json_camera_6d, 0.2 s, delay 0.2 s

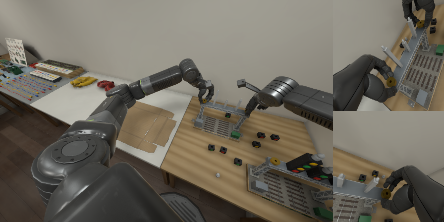R 400 -2 554, 1 64 77, 65 -59 48, 24, tips 13 24 124, 24 64 125, 6 62 123, -10 42 58, -22 42 53. L 208 -60 621, 10 72 69, -87 39 -28, 23, tips 16 -26 125, 24 -64 125, 6 -65 125, -10 -43 56, -22 -42 51. Base. Head 40 43. Camera 587, -5 -69 -73
{"right": {"position": [0.400, -0.002, 0.554], "rotation": [-0.756, -0.496, 0.427, 0.655, -0.586, 0.478], "gripper": 0.024, "thumb": [0.013, 0.024, 0.124], "index": [0.024, 0.064, 0.125], "middle": [0.006, 0.062, 0.123], "ring": [-0.010, 0.042, 0.058], "little": [-0.022, 0.042, 0.053]}, "left": {"position": [0.208, -0.060, 0.621], "rotation": [0.475, 0.573, -0.668, -0.874, 0.395, -0.283], "gripper": 0.023, "thumb": [0.016, -0.026, 0.125], "index": [0.024, -0.064, 0.125], "middle": [0.006, -0.065, 0.125], "ring": [-0.010, -0.043, 0.056], "little": [-0.022, -0.042, 0.051]}, "base": [0.000, 0.000, 0.000], "head": [0.700, 0.757]}

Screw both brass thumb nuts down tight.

{"right": {"position": [0.401, -0.002, 0.555], "rotation": [-0.998, -0.056, 0.016, 0.052, -0.746, 0.664], "gripper": 0.027, "thumb": [0.013, 0.025, 0.125], "index": [0.024, 0.068, 0.125], "middle": [0.006, 0.065, 0.123], "ring": [-0.010, 0.041, 0.060], "little": [-0.021, 0.041, 0.055]}, "left": {"position": [0.208, -0.059, 0.620], "rotation": [0.912, 0.212, -0.351, -0.392, 0.702, -0.594], "gripper": 0.025, "thumb": [0.016, -0.026, 0.124], "index": [0.024, -0.065, 0.125], "middle": [0.006, -0.067, 0.125], "ring": [-0.010, -0.043, 0.055], "little": [-0.021, -0.041, 0.052]}, "base": [0.000, 0.000, 0.000], "head": [0.697, 0.757]}
